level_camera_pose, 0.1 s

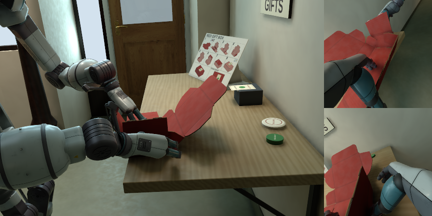R -47 455 826, 8 57 81, 97 14 -20, 91, tips 20 2 153, 30 114 155, 6 113 154. L -180 495 1062, -3 100 4, -83 -5 55, 119, tips 22 21 148, 30 -136 150, 5 -140 150. Base. Camera 517, -2 36 93, 100 7 0
R488614457508557581597514480091t500500500i500500500m500500500 L455624515497600504417495555119t500500500i500500500m500500500 B500500500

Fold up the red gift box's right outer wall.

R491613459494552585596526491101t505493500i500504500m500505500 L455627515490599507418487556119i500507503m500511504
